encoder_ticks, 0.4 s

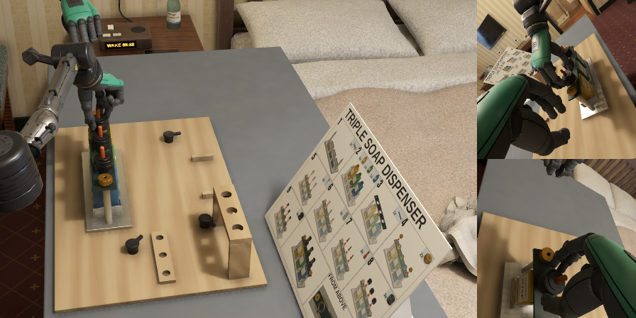R joints 112 23 -88 98 90 -58 16, 494 101 142, 0 1 -100, 47 89 0, 38, tips 15 20 124, 23 73 125, 6 74 125, -10 40 66, -21 39 60. L joints 122 83 -95 101 140 -73 -64, 472 282 202, 13 -27 -96, -16 94 -28, 20, tips 15 -29 125, 24 -64 125, 6 -64 126, -10 -40 66, -21 -39 59. Torso joints 171. Base. Camera 483 -1174 902, 20 80 -56, 98 -22 4
3321,2312,1047,3166,3072,1387,2226,38,15,20,124,23,73,125,6,74,125,-10,40,66,-21,39,60,3439,2994,965,3199,3642,1213,1321,20,15,-29,125,24,-64,125,6,-64,126,-10,-40,66,-21,-39,59,171,0,0,2048

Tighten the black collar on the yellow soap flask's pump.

3321,2312,1047,3165,3074,1383,2224,35,15,22,124,23,71,125,6,71,125,-10,40,66,-22,39,59,3439,2994,965,3199,3642,1213,1321,20,15,-29,125,24,-64,125,6,-64,126,-10,-40,66,-22,-39,59,171,0,0,2048
